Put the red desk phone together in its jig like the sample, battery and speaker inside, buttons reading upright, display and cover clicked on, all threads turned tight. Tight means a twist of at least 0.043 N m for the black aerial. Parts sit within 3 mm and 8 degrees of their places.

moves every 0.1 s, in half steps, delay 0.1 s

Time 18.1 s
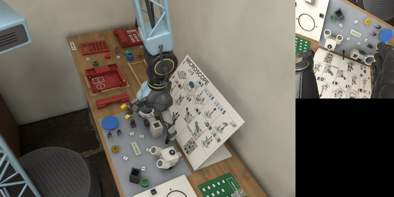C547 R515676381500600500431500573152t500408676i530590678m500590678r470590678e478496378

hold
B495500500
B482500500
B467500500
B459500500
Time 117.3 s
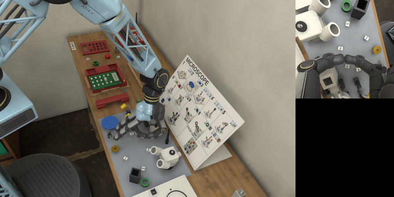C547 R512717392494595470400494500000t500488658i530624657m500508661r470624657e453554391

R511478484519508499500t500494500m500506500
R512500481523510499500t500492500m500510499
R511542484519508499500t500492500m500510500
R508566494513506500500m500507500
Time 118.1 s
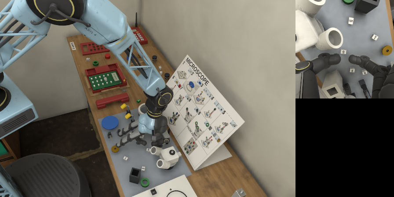C547 R514726389493599486400494506018t500478658i530624657m500519660r470624657e458561379

hold
R500510500
R500520500
R499526498500498500500
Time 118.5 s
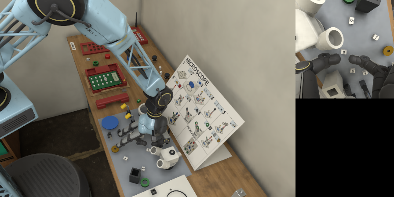C547 R514728389493599486400494506018t500478658i530624657m500519660r470624657e459562379

R498524499
R500522500
R502518501
R500518500
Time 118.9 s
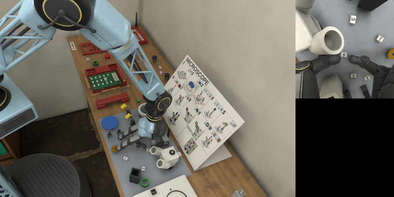C547 R514733389493599486400494506018t500478658i530624657m500519660r470624657e461565379

R498516499
R500510500
hold
hold
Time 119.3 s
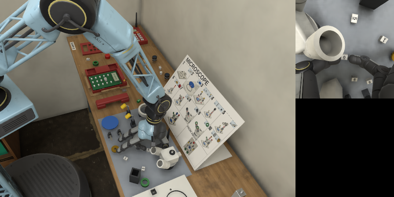C547 R514735388493599486400494506018t500478658i530624657m500519660r470624657e463566380

hold
R500500500t500505500m500496500
Rt500506500m500495500
Rt500506500m500495500
Rt500504500m500495500
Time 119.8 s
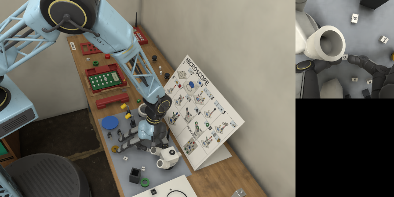C547 R514735388493599486400494506010t500483658i530624657m500516660r470624657e463566380

Rt500499499m500499499
Rt500499499i500497503m500497498r500498502
Ri500495504r500497503
Rt500502499i500494505m500497499r500496504
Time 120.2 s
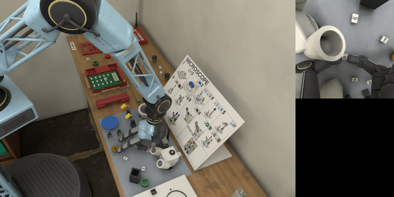C547 R514735388493599486400494506010t500482658i530622659m500515660r470623658e463566380

Ri500494505r500495504
Rr500494505
hold
R500486500i500497502m500497498r500496503
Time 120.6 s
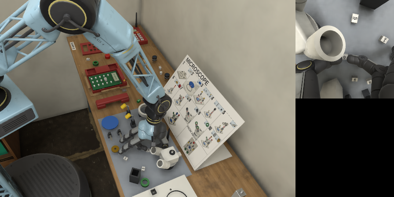C547 R514735388493599486400494506010t500482658i530617663m500515660r470617663e463566380

R500460500i500496503m500496498r500496503
R498430499i500496503r500496503
R498406499i500497502r500496503
R491400510499514502500
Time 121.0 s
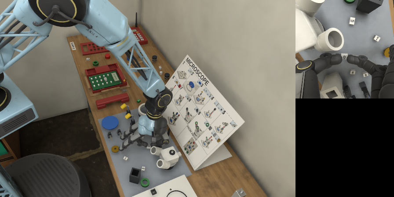C547 R514722388494599486400495506010t500482658i530613666m500515660r470613666e455558378

R479410529499536502500i500498501
R467436547499554502500
R461464555501566502500
R458482558501574502500
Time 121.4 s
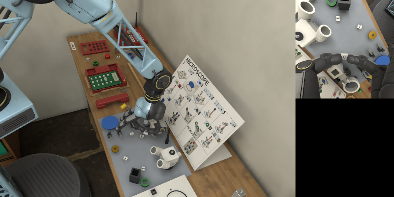C547 R508708397489599489408494539010t500482658i530611667m500515660r470612667e446549383

R457488560501576502500
R455488560501574502500
R456488558501574502500
R456488558501574502500
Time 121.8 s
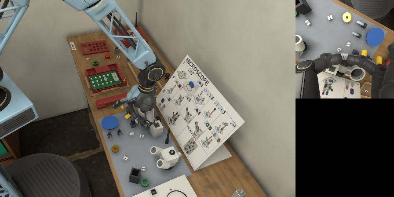C547 R499705409484599497443493582010t500482658i530611667m500515660r470612667e442545391

R455488560502572501500
R455488560502572501500
R456490558502574501500
R456494558502574501500
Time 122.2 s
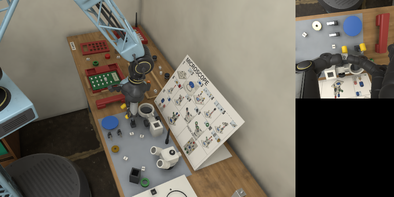C547 R490703422485599506493493599010t500482658i530611667m500515660r470612667e435540397

R454496557502574501500
R454498557504572501500
R454500557502572501500
R453504559502572501500
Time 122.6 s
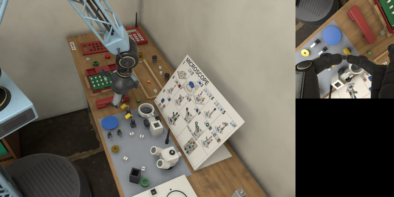C547 R480703434491599514545492589010t500482658i530611667m500515660r470612667e428536404

R455506562502574499500
R453512559502574499500
R453518559502572499500
R456520558500570500500
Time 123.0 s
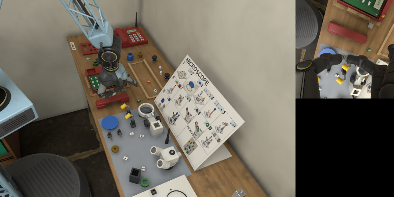C547 R471705447500598518584490553010t500482658i530611667m500515660r470612667e422533412

R459518553500566500500
R462518549501560498500
R464516544501556498500e481502549
R468514543500550500500e482504547
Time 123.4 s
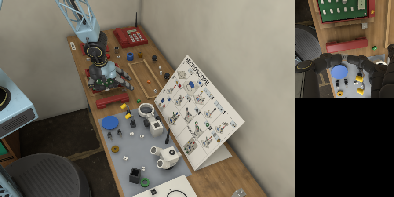C547 R463709458509598515599490510010t500482658i530611667m500515660r470612667e417534424

R469514541500548500500e479506550
R472512538500544500500
R475510534501540498500
R476512532501538498500
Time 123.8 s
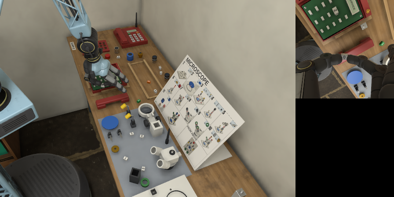C547 R457711466514598512597489478010t500482658i530611667m500515660r470612667e412535435

R476512532500538500500e468510557
R476512532500538500500e464510556
R478510531500536500500e460512559
R476510530500536500500e455514560
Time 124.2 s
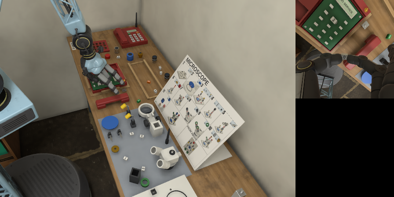C547 R453714472517598508587489452010t500482658i530611667m500515660r470612667e404537447

R478512533498536499500e451516560
R478512533498538499500e448518562
R476512532498540499500e444520561
R476512532501540498500
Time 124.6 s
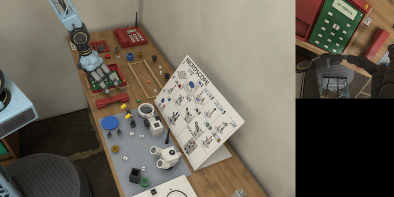C547 R448716479518598502570489430010t500482658i530611667m500515660r470612667e394541460

R475516536501544498500e444528561
R471524541498550499500e439536572
R472532538498544499500e448542570
R482538526500530500500e475540555
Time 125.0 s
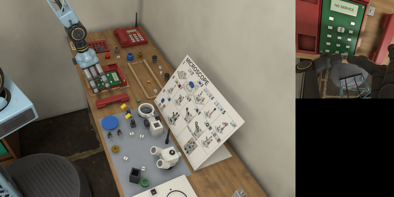C547 R442721487519598496544488411010t500482658i530611667m500515660r470611667e383548474

R493532510500514500500e497528532
R497516503500504500500
hold
hold
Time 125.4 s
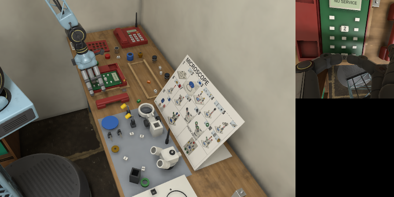C547 R441725489519598494538488408010t500482658i530611667m500515660r470611667e382551478

hold
R500502500t500503499i500499501r500498501
R498504499i500498501
R498508499r500498501
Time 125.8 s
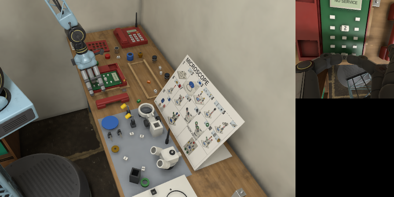C547 R441726489518598495538488408009t500482658i530610668m500515660r470610668e382552478

R500510500i500498501
R501510498
R501508498
R501508498r500499501
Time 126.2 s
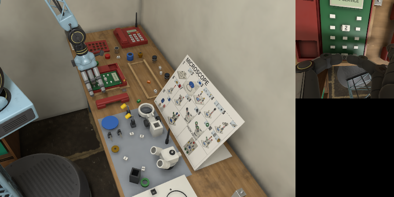C547 R441728488519598495538488408009t500482658i530608669m500515660r470609669e384553479

R500510500
R500508500
R500498500
hold
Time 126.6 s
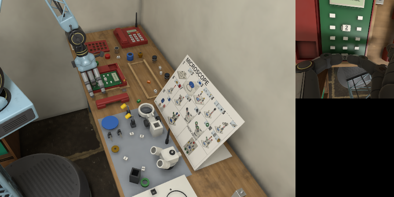C547 R441729488518598495538488408010t500482658i530608669m500515661r470608670e385553479

hold
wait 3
Rt500502499m500496498
Rt500501499m500498499
Rt500499500m500501500
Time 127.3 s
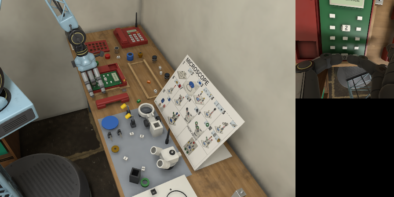C547 R441728488518598495538488408010t500482658i530608669m500515661r470608670e384553479

hold
Rt500498500m500502500
Rt500497500i500507496m500503500r500507495
Ri500511493r500511492
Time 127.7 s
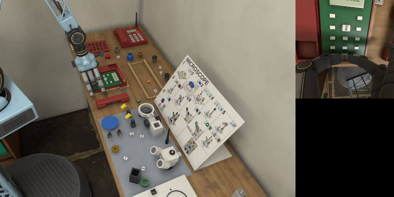C547 R441728488518598495538488408012t500481658i530608669m500516661r470608670e384553479

Ri500512491r500513490
R500498500i500509493r500510492
R501478496500502500500i500506495r500507495
R503454489500504500500
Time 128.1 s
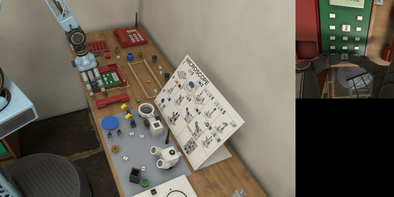C547 R441728488518598495538488408016t500479658i530622659m500518661r470621660e383552478

R516446461501508502500i500501499r500502498
R533454433501514504500
R545466411501520504500
R545474405501524504500i500502498
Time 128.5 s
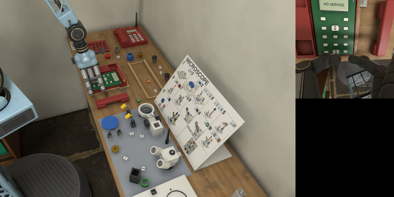C547 R445718478516598494531489406016t500479658i530623659m500518661r470624657e386544468

R544478402503524505500i500503497
R546478401503522505500
R546478401501522504500
R544480402501522504500
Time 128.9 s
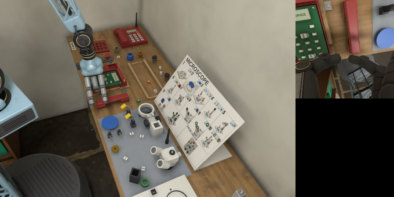C547 R455713458512599494515492401016t500479658i530622659m500518661r470624657e397539456

R546480403501524504500
R546478401501524504500
R546478401501522502500
R544480402503522503500
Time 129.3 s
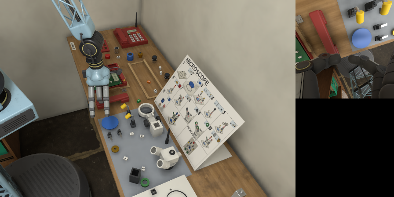C547 R464708437507600494498494400016t500479658i530622659m500518661r470624657e405536445

R546484401503524503500
R546490401503524503500
R546500401501522502500
R547508399501522502500
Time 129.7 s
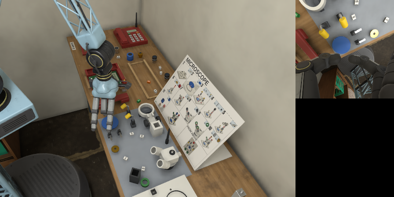C547 R473706416504600496482497402016t500479658i530622659m500518661r470624657e415536435

R546516403503522503500
R543524406503522503500
R538540415503520503500
R537554425502518501500
